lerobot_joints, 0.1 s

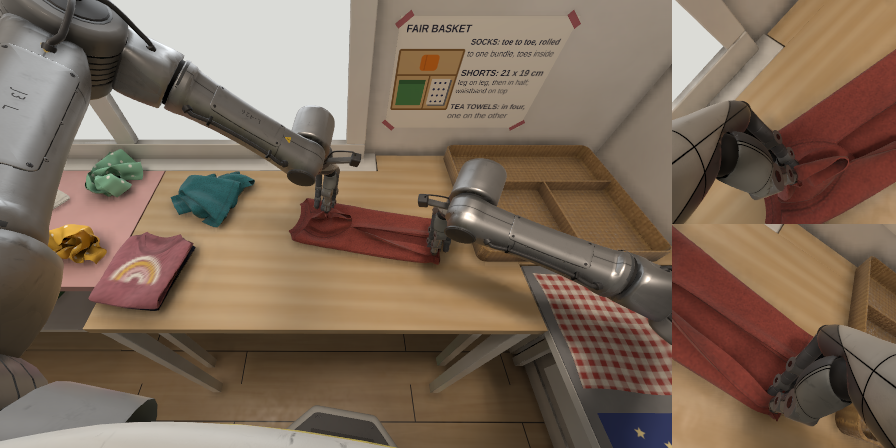R joints 44 46 -59 116 46 -88 73, 561 -164 889, -37 1 -93, 93 -4 -37, 0, tips 17 41 135, 26 53 136, 6 52 136, -11 51 131. L joints 94 43 -115 107 70 -47 89, 619 107 924, -38 2 -92, -92 5 38, 0, tips 18 -46 134, 26 -56 136, 7 -48 134, -11 -51 132. Torso joints 793. Base. Head 9 52. Camera 131 11 1485, 61 9 -79, 15 -99 0
{"right_j1.pos": 43.8, "right_j2.pos": 45.8, "right_j3.pos": -59.3, "right_j4.pos": 115.9, "right_j5.pos": 45.7, "right_j6.pos": -88.5, "right_j7.pos": 73.3, "right_grip.pos": 0, "right_thumb_x.pos": 17.0, "right_thumb_y.pos": 41.4, "right_thumb_z.pos": 134.9, "right_index_x.pos": 25.6, "right_index_y.pos": 53.4, "right_index_z.pos": 135.5, "right_middle_x.pos": 6.4, "right_middle_y.pos": 52.4, "right_middle_z.pos": 135.7, "right_ring_x.pos": -11.3, "right_ring_y.pos": 51.0, "right_ring_z.pos": 131.3, "left_j1.pos": 93.6, "left_j2.pos": 43.4, "left_j3.pos": -115.2, "left_j4.pos": 106.5, "left_j5.pos": 70.3, "left_j6.pos": -47.2, "left_j7.pos": 88.6, "left_grip.pos": 0, "left_thumb_x.pos": 17.8, "left_thumb_y.pos": -46.0, "left_thumb_z.pos": 133.7, "left_index_x.pos": 25.8, "left_index_y.pos": -56.2, "left_index_z.pos": 136.0, "left_middle_x.pos": 7.0, "left_middle_y.pos": -48.1, "left_middle_z.pos": 133.9, "left_ring_x.pos": -11.2, "left_ring_y.pos": -51.3, "left_ring_z.pos": 131.7, "t1.pos": 792.8, "forward.pos": 0.0, "left.pos": 0.0, "turn_left.pos": 0.0, "pan.pos": 8.6, "tilt.pos": 51.6}

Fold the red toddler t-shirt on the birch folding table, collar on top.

{"right_j1.pos": 44.7, "right_j2.pos": 45.0, "right_j3.pos": -59.0, "right_j4.pos": 112.8, "right_j5.pos": 48.6, "right_j6.pos": -88.2, "right_j7.pos": 71.4, "right_grip.pos": 0, "right_thumb_x.pos": 23.3, "right_thumb_y.pos": 87.0, "right_thumb_z.pos": 108.8, "right_index_x.pos": 18.1, "right_index_y.pos": 28.7, "right_index_z.pos": 122.2, "right_middle_x.pos": 5.0, "right_middle_y.pos": 38.0, "right_middle_z.pos": 127.2, "right_ring_x.pos": -11.3, "right_ring_y.pos": 51.7, "right_ring_z.pos": 131.3, "left_j1.pos": 92.5, "left_j2.pos": 40.7, "left_j3.pos": -115.0, "left_j4.pos": 100.1, "left_j5.pos": 76.4, "left_j6.pos": -46.2, "left_j7.pos": 82.2, "left_grip.pos": 0, "left_thumb_x.pos": 23.6, "left_thumb_y.pos": -86.9, "left_thumb_z.pos": 108.9, "left_index_x.pos": 18.8, "left_index_y.pos": -30.3, "left_index_z.pos": 122.3, "left_middle_x.pos": 4.7, "left_middle_y.pos": -38.6, "left_middle_z.pos": 127.9, "left_ring_x.pos": -11.2, "left_ring_y.pos": -51.3, "left_ring_z.pos": 131.7, "t1.pos": 792.6, "forward.pos": 0.0, "left.pos": 0.0, "turn_left.pos": 0.0, "pan.pos": 8.6, "tilt.pos": 51.6}
